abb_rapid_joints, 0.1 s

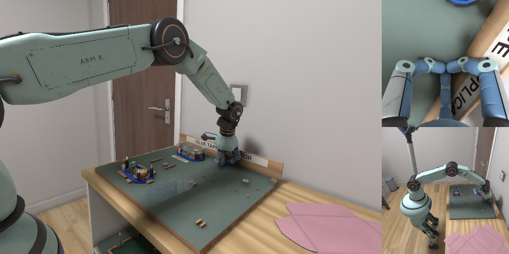R joints 2 59 62 17 39 -12, 703 16 23, 26 17 -95, 97 -6 25, 5, tips 0 -8 133, 9 6 132, -10 6 133. Torso joints 303. Base. Camera 15 -418 357, 72 66 -23, 68 -73 4
MoveAbsJ [2.3,58.7,62.3,16.6,39.4,-11.8], vmax, fine, tool0;
g_MoveTo 4.7;
Set_thumb [0.0,-8.3,132.8];
Set_index [9.3,5.5,132.3];
Set_middle [-10.1,6.3,133.4];
Set_torso [303.3];
Set_base [0.0,0.0,0.0];

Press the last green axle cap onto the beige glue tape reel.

MoveAbsJ [2.3,57.9,64.2,16.9,38.5,-12.3], vmax, fine, tool0;
g_MoveTo 0.0;
Set_thumb [0.0,-5.1,129.3];
Set_index [2.7,1.5,127.7];
Set_middle [-2.9,1.6,127.8];
Set_base [0.2,0.0,0.0];
